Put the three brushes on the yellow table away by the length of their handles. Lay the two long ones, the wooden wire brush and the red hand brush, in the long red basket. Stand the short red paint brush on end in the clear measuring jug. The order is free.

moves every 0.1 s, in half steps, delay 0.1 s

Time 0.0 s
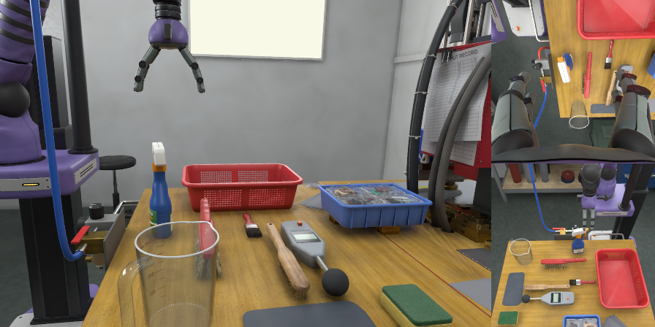C512 R454497458500600500599500516126t518426647i518574647m482574647r482426647e374422474

hold
R507506495t500506500i500494500m500494500r500506500
R516516486t500512500i500489500m500489500r500511500
R530528474498500498500t500511500i500489500m500489500r500511500
R544540464497500493500t500509499i500490499m500490499r500510499
R553550457495498491500t500506500i500489500m500489500r500511500
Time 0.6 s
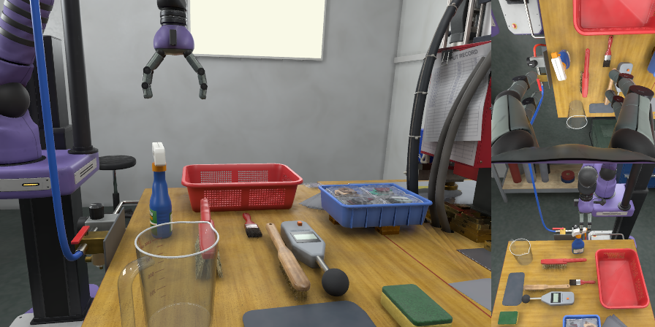C512 R460501454501600499599499516108t518438647i518562647m482562647r482438647e378424472

R557554452496498487500t500505500i500489500m500489500r500511500
R560556450494498485500t500505500i500488500m500488500r500512500
R560558448492498483500t500507500i500489500m500489500r500511500
R560558450492498483500t500508500i500489500m500489500r500511500
R560556450494500485500t500508500i500488500m500488500r500512500
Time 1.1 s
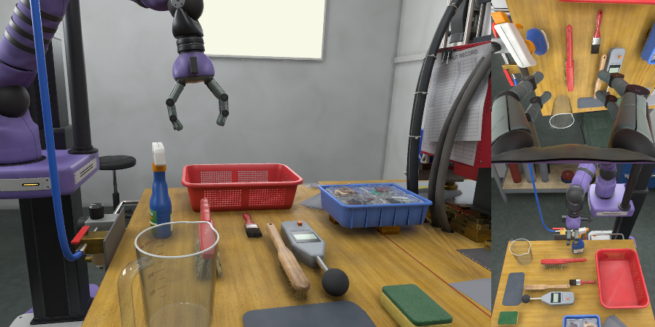C512 R476517439513599494598488518080t518449647i518545647m482545647r482455647e389432466

R562558450494500485500t500509500i500489500m500489500r500511500
R562558450492498483500t500509500i500495500m500495500r500505500
R560558450492498483500t500509500i500496500m500496500r500504500
R560558450492498483500t500502500
R561558452492498485500t500506499i500487497m500487497r500513497
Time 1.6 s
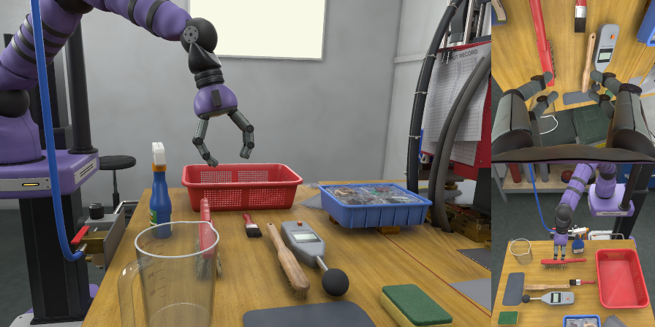C512 R493534425527596488595476520055t518462647i518533647m482533647r482467647e401444459

R559558452492498485500t500503500i500499500m500499500r500501500
R557562452492498485500t500505500
R557564452492500485500
R555562457494500487500
R546560462497500492500
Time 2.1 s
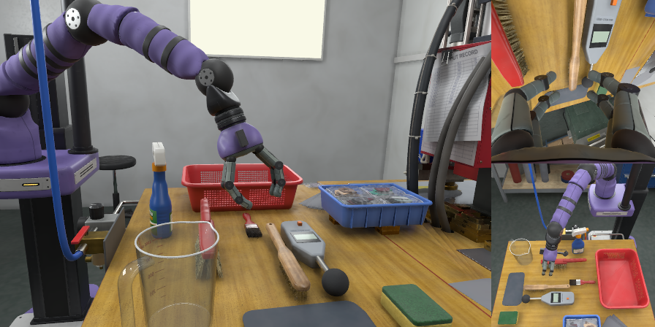C512 R510551411539590482591465524048t518468647i518531647m482531647r482469647e412462451

R534550471499500494500
R525536481
R514518490
R505508497
R500500500
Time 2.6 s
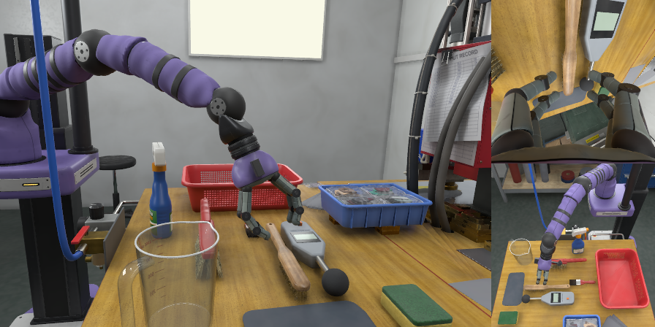C512 R517561405542589481590463524048t518468647i518531647m482531647r482469647e418479446

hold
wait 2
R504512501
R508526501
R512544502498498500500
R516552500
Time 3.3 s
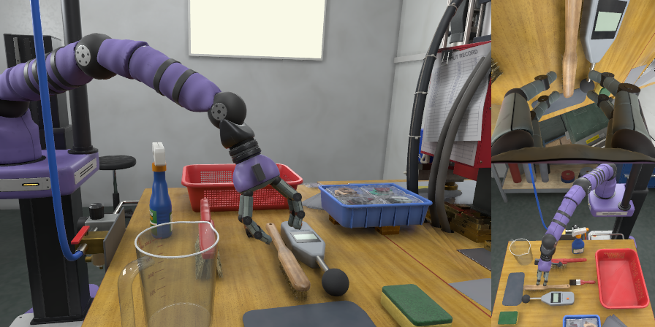C512 R518564405542589481590462524048t518468647i518531647m482531647r482469647e418482446

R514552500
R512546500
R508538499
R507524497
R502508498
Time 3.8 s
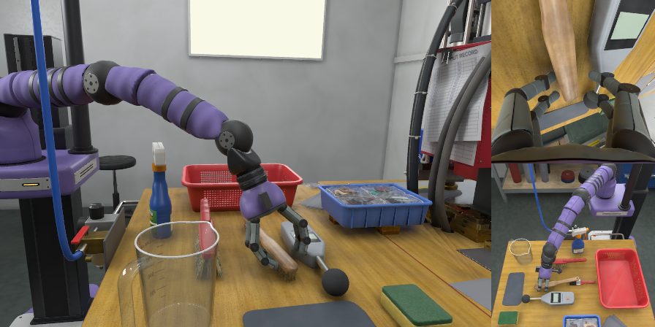C512 R521578405542589481589463525048t518468647i518531647m482531647r482469647e421496446

R500504500
hold
hold
R495488505
R490478513500498500500
R484476524496492501500
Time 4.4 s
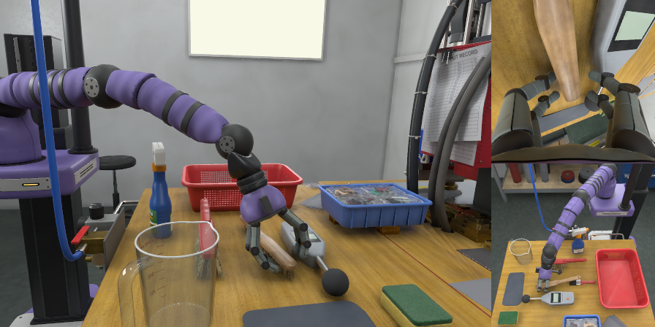C512 R521578405542589481589463525047t518468646i518531647m482531647r482469647e421496446

R479484535492484503500
R476492543489478505500
R475498545489478507500
R480508544493484505500
R483516536497490504500
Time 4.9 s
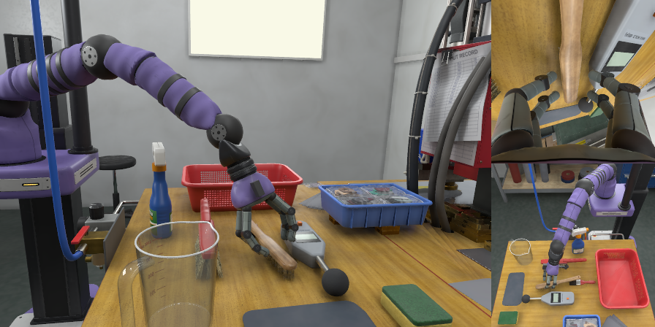C512 R516575415543588481585468541048t518468647i518531647m482531647r482469647e420480451

R491520521
R499520508
R500514502500500500500
hold
hold
